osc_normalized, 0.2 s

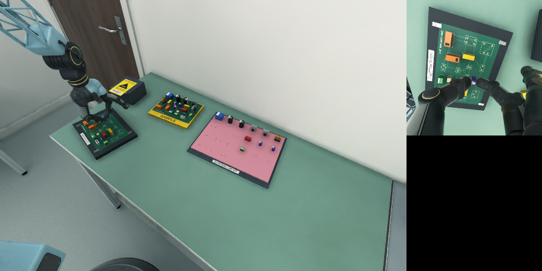R 695 58 77, 8 -5 -100, 83 -54 10, 7, tips 0 -17 175, 30 98 176, 0 13 177, -30 95 176. Camera 96 -399 674, 66 4 -75, 7 -100 1

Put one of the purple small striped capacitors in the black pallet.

[0.005, 0.078, -0.085, -0.004, -0.003, 0.054, 1.00, 0.000, 0.000, 0.000, 0.000, 0.000, 0.000, 0.000, 0.000, 0.000, 0.000, 0.000, 0.000]
